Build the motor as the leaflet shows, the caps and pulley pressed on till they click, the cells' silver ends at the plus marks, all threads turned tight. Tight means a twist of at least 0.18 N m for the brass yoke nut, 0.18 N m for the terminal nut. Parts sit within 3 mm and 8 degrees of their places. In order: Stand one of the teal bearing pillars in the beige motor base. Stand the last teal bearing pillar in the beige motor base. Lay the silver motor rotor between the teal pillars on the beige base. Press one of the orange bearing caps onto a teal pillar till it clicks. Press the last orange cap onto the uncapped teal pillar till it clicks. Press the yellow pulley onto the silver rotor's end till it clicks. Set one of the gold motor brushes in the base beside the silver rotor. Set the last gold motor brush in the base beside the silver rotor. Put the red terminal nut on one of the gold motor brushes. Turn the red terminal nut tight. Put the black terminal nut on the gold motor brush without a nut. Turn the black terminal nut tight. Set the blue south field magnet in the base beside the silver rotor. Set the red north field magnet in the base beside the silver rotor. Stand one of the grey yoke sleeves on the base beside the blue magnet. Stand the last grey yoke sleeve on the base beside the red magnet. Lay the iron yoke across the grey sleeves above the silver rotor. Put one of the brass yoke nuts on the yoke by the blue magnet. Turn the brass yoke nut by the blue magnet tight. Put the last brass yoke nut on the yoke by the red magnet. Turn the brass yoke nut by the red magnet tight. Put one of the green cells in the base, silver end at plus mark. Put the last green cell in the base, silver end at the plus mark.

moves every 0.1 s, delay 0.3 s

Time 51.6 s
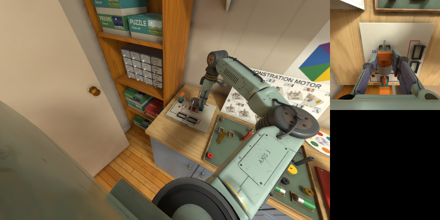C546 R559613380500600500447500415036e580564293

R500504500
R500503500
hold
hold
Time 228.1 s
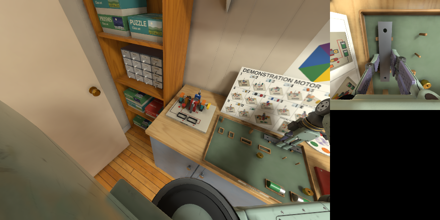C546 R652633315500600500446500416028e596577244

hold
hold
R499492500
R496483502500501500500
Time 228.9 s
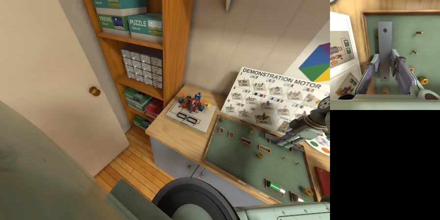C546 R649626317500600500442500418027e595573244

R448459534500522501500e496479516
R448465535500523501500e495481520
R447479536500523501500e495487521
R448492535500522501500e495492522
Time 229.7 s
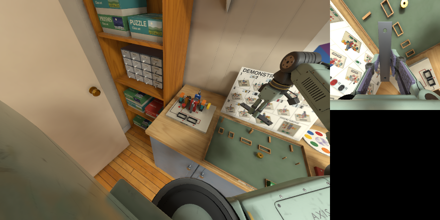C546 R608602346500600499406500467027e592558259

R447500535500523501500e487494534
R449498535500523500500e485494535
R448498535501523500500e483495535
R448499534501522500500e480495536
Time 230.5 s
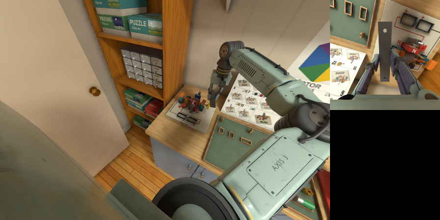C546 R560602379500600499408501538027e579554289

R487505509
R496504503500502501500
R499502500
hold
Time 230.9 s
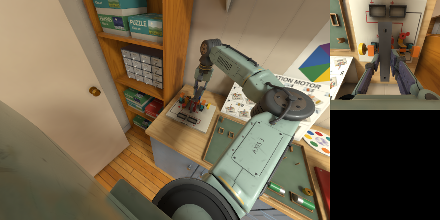C546 R550604386500600500415501552027e572554299

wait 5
R501500500
R501501500
R501502500
R500503500
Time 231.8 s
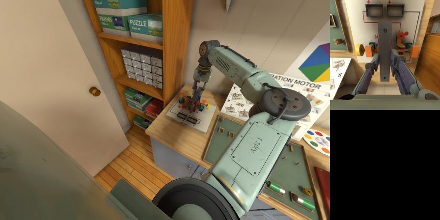C546 R550605386500600500415500553027e572555300

R500504499
R500505499
R500505500
R500504500
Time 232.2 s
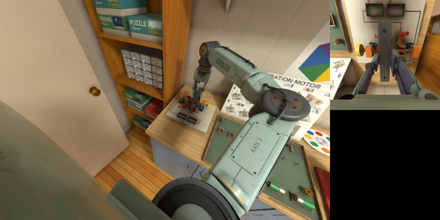C546 R550606386500600500415500553027e573556299

R500504500
R500504500
R500504500
R500504500
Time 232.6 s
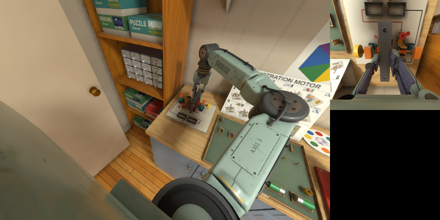C546 R550608386500600500415500553027e573557299

R500505499e501499498
R500505499
R500503500
hold
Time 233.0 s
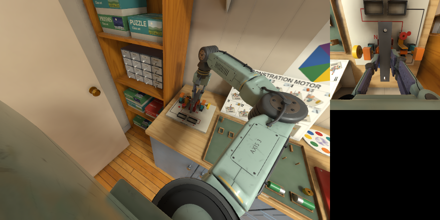C546 R550611386500600500415500553027e573558299

hold
R500501500500500500510
R500501500500500500508
hold
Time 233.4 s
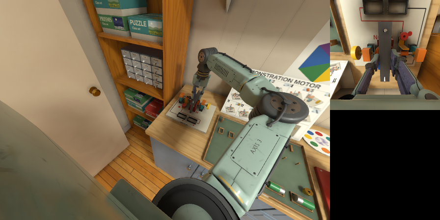C546 R550612386500600500415500553027e574558299

R500500500
hold
hold
R500493500
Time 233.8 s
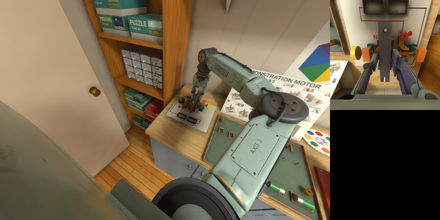C546 R550612386500600500415500553036e574558299

R501486498
R507484491
R514486482500499500500
R524492469500498500500e520493470
R532497458500497500500e526495458
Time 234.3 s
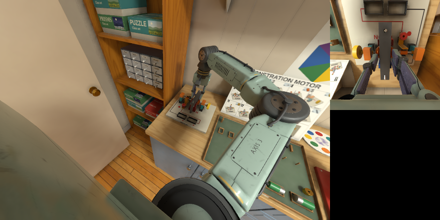C546 R550608385500600500415500553036e574556298

R537500452500497500500e528499450
R537502451499496501503e524500449
R537505451499496501500
R539509449499496500504
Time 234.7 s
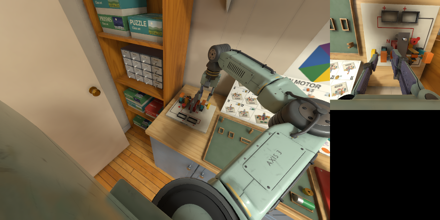C546 R564605368500600501413500550036e585554280

R539513449499496500500e515509446
R537517451499497500500e510508448
R538520450499497500500e507512447
R538522449499496500500e504515447
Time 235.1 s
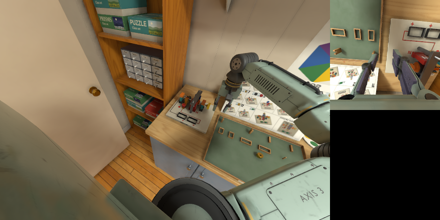C546 R577608348500600501411500545040e592557256

R538522450499496500500e501515449
R538522450499497500500e498516452
R537520451500497500500e494513453
R535518453500497500500e492511458
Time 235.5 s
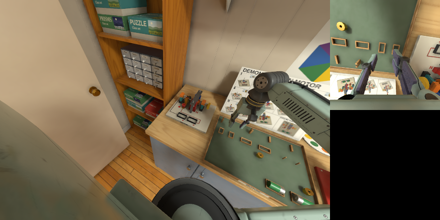C546 R593616326500600500408500540040e594563233

R528513464499497500500e493507470
R521509473
R510505486
R504502495
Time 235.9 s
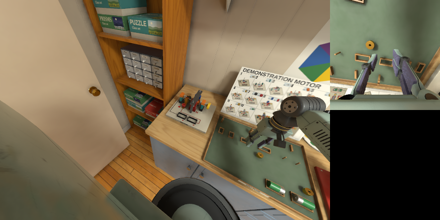C546 R610625304499600501406499535040e591568215

hold
R500500500500499500500
hold
hold
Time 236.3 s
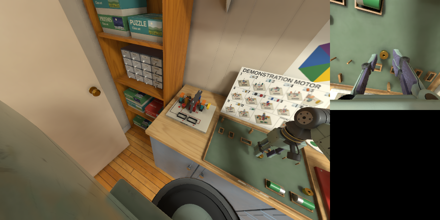C546 R613627300500600500406500535040e590569213

hold
R500503500
R501506500
R501510500
R501513500
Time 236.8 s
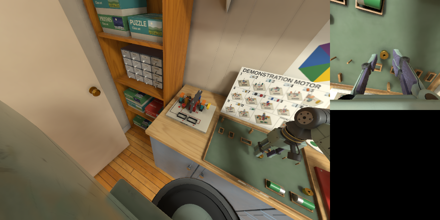C546 R613627300500600500406500534040e590569213

R501512500
R501509500
R500505500
hold
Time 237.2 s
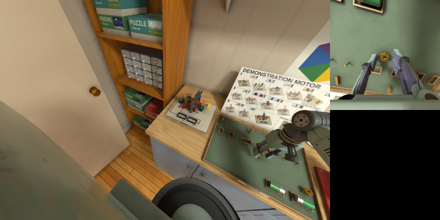C546 R613632300499600500406499534040e590572213

hold
R500500500500500500473
hold
hold
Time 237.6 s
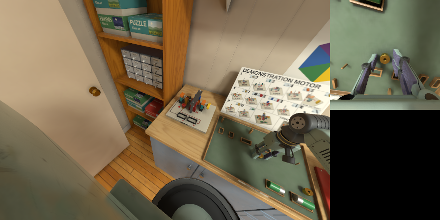C546 R613633300500600500406500534040e590573213

hold
hold
hold
hold
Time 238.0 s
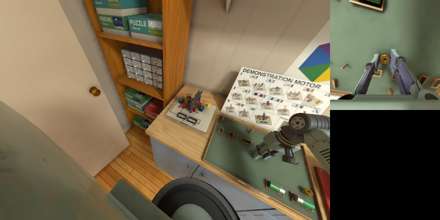C546 R613633300500600500406500534024e590573213

hold
hold
hold
R499493502500498500500
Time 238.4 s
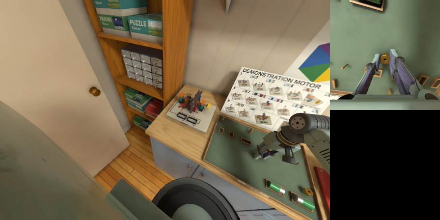C546 R613633300499600500406500534023e590573213

R496483507500494500500
R489470520500483500500e504483518
R481459533500471500500e506478530
R475455544500461499500e507479541
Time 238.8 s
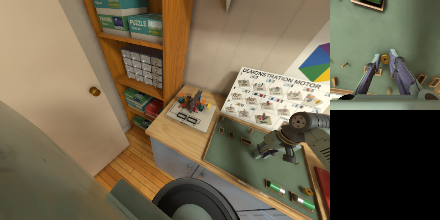C546 R612629302499600500404499527023e590572214

R471455551500455500500e506481550
R469457555500452500500e504484556
R468463555500452500500e500486557
R469477554500452500500e497492556
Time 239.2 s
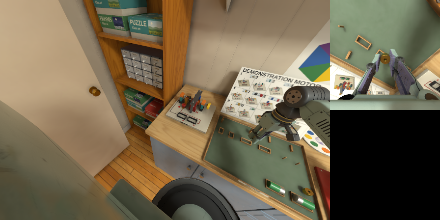C546 R601609323499600500406499467023e593562231

R468491554501451500500e495500555
R469499555501451500500e492504554
R469500554501452500500e487502556
R469501554501452500500e483503555
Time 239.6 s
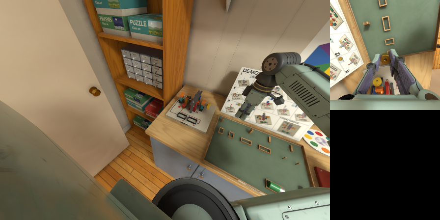C546 R589600344500600499444499417023e593559256

R469501555501451499500e479504554
R469501555501452499500e474502554
R470501553501453500500e470501550
R470501554501452500500e464501550
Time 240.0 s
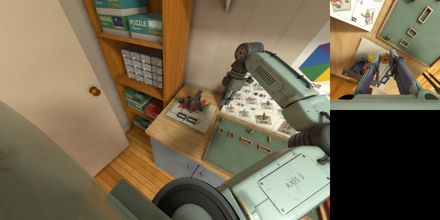C546 R576600368500600499515499401023e585560281

R471501553501453500500e459501548
R476502543501462499500e463501538
R484503530502473499500e473501525
R493504516501485500500
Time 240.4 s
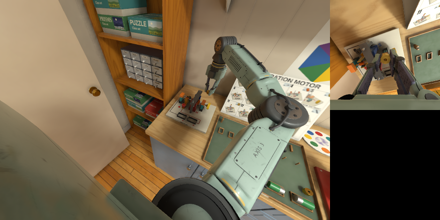C546 R562601391499600499576500435023e570560304

R499505506501495500500
R501503501501499500500
hold
hold
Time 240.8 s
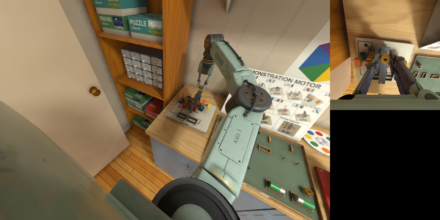C546 R558602400500600500590500457023e562561312

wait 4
R500501500
R500502501
R501503501
R501504500
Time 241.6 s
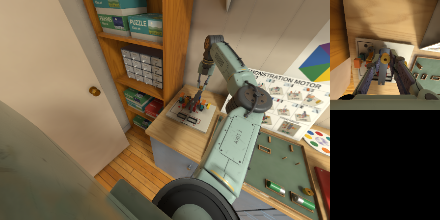C546 R558602400500600500590500457023e562561312

R500504500
R500504500
R500505500
R500505500
